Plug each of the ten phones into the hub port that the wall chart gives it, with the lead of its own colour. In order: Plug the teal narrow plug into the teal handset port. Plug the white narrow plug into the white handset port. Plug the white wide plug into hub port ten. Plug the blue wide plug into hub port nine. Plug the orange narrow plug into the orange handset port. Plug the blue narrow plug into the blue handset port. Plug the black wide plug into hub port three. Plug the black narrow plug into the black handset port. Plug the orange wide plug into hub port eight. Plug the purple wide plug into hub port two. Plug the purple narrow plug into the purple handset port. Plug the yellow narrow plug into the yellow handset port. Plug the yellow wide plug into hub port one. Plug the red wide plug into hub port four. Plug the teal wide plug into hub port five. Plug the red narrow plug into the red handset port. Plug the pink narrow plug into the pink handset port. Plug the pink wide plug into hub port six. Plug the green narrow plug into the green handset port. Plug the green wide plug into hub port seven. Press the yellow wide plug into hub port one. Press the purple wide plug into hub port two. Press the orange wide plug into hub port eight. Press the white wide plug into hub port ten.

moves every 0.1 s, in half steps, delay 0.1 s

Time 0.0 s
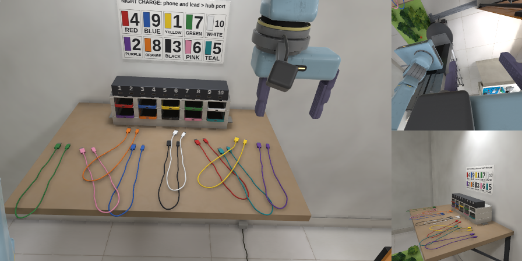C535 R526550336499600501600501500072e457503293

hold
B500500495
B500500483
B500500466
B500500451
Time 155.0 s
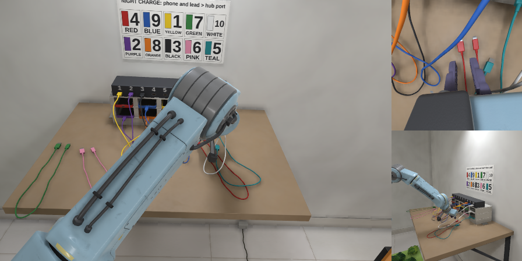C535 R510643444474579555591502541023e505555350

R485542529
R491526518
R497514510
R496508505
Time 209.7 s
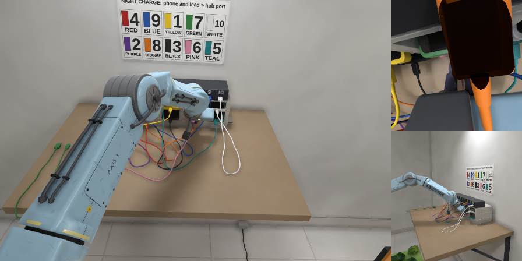C535 R503641472499580560600501500011e471567374

hold
hold
hold
hold
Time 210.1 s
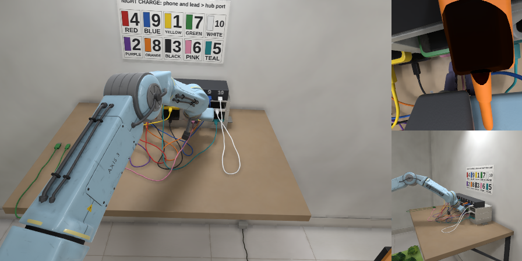C535 R503641472499579561600501500016e471566374

R501498498
R500488490
R498472483500498500504
R496440482497494500500
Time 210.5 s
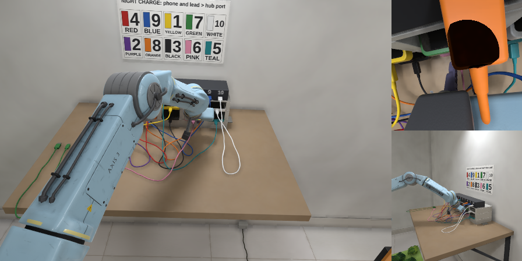C535 R503640471499579561600501500019e471565373

R498416483493490500500
R497400490491486498500
R494400495491482498500
R476418489491482498500
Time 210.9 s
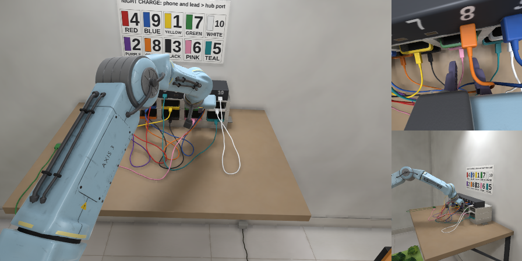C535 R503624467495581559600501506023e470556369

R453442476493484500500e469458481
R427466464493484500500
R412488457491482498500
R406502455486474495500
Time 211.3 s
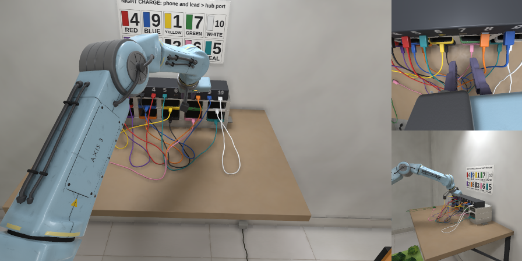C535 R493610463489584553598502519023e465547365

R404504454484466495500
R403504453482462494500
R404504451482460491500
R401506452483460489500
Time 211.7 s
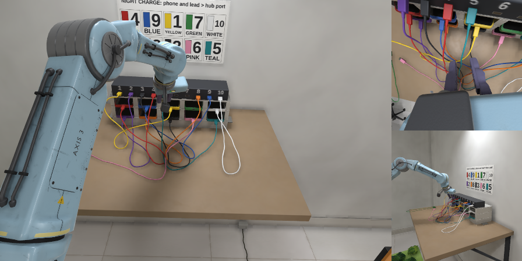C535 R472611453481589541591501540023e456538360

R404512454485462491500
R409516455485462491500
R407522454486462489500
R407528454487462487500
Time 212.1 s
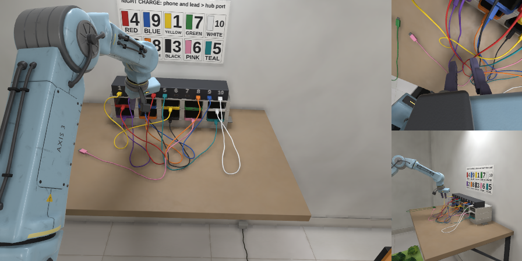C535 R454612444479594526578500562023e447534357

R411528454488464486500e443498492
R418526459490468487500
R430522466493472490500
R455516476496480492500
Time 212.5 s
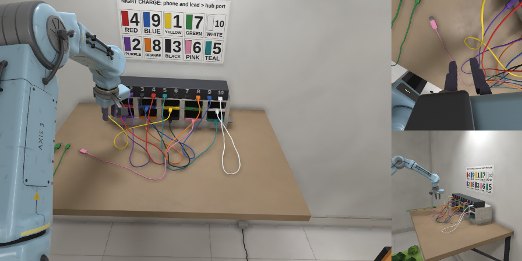C535 R431619433484598510555501583023e435533355

R471510485496488495500
R486504492
hold
R500500500
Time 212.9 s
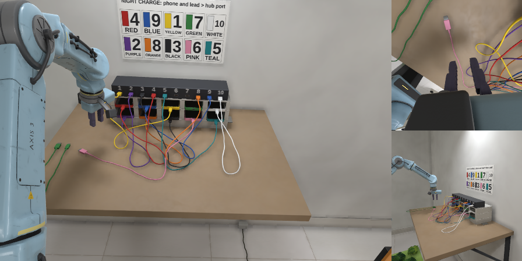C535 R424621429487599506547501588023e431533354

hold
hold
hold
R498504496504500508500
R496508489509500517500
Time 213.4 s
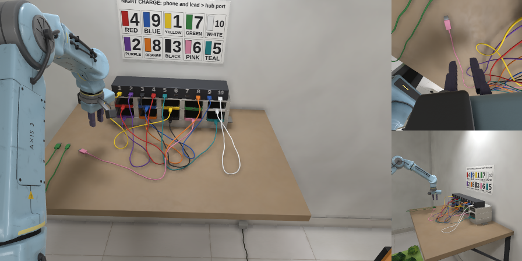C535 R424622429486599506547501588023e431533354

R496514479515502529500
R491520473519502540500
R491522475519502537500
R489524484517502531500
